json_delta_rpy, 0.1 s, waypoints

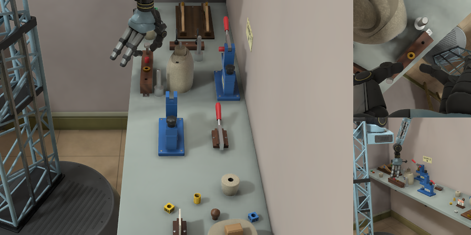R 302 331 124, -1 -2 -100, -46 -89 2, 36, tips 0 -32 157, 30 124 157, 0 27 160, -30 124 157. Base. Camera 1033 -1218 1136, -29 74 -61, 93 37 1

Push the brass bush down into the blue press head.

{"arm": {"position": {"x": 0.1, "y": -0.2, "z": -50.5}, "rotation": {"roll": 0.8, "pitch": 0.2, "yaw": 4.4}, "grip": 0.26, "thumb": {"thumb_x": 0.0, "thumb_y": -3.5, "thumb_z": 1.8}, "index": {"index_x": 0.0, "index_y": 0.1, "index_z": -0.1}, "middle": {"middle_x": 0.0, "middle_y": -0.3, "middle_z": 0.1}, "ring": {"ring_x": 0.0, "ring_y": 0.3, "ring_z": -0.2}}}
